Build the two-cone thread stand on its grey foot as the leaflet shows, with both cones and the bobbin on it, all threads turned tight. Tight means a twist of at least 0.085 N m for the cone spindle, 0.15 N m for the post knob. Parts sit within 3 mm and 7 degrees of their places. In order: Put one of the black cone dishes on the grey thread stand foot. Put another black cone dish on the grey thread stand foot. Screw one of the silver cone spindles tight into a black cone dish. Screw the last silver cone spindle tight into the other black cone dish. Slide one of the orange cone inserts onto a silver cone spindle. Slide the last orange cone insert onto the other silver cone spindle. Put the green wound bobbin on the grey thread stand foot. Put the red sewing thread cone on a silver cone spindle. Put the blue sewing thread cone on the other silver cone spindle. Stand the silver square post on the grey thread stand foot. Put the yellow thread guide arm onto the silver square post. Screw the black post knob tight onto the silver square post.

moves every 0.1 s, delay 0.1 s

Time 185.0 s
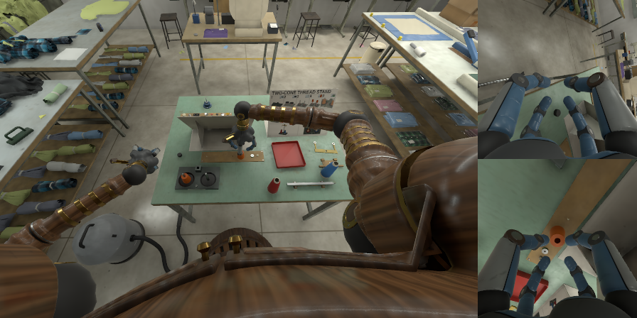C558 R507697388500600500518500598052t500464678i535500678m500536678r464500678e603607351 L379683368466562571451424543044t500532679i532500678m500468679r468500679e343617235 E489558

R500522498t500499500i501500500m500501500r500501500
R501518499t500503499i496500499m500496499r505500499
R501515499t500500501i502500502m500502502r498500502
R501510499t500507501i495500501m500495501r505500501
R501505499t500509501i491500501m500491501r509500501
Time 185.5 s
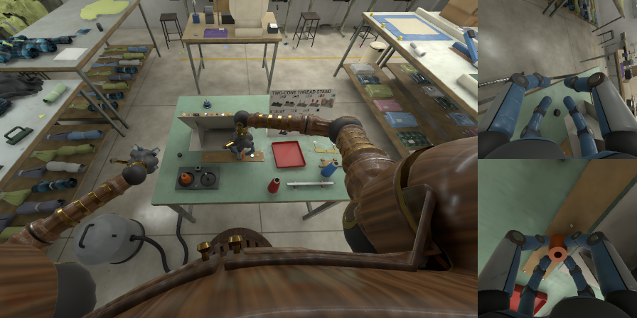C558 R507706388500600500518500598047t500466678i533500678m500533678r468500678e601612349 L379683368466562571451424543044t500532679i532500678m500468679r468500679e343617235 E489558

R501502499t500511500i489500500m500489500r511500500
Rt500503500i498500500m500498500r502500500
Rt500503497i495500496m500495496r506500496
Rt500507495i489500493m500489493r511500493
Rt500509494i486500492m500486492r514500492 L501499500
